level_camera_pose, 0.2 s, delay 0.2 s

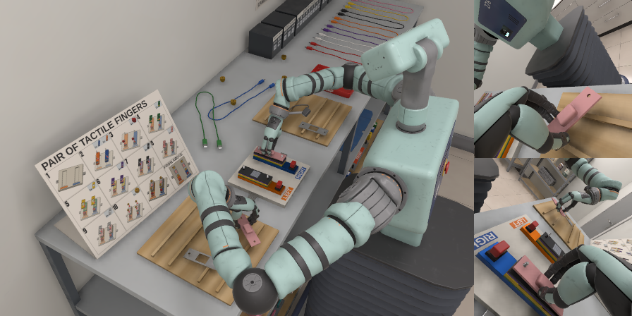R 120 935 1055, -5 100 -2, -53 -4 -85, 14, tips 13 26 104, 18 52 106, 4 53 106. L 32 938 755, 2 100 1, -91 3 -42, 25, tips 13 -21 104, 18 -58 105, 3 -58 105. Base. Camera 1847, 1 68 74, 100 -1 0
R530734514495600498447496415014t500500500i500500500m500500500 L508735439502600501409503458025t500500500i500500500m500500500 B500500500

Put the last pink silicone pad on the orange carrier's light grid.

R530734514495600498447496415001t501505499i500496499m500498499 L508734439502600501409503458009t501486497i499509498m500505499
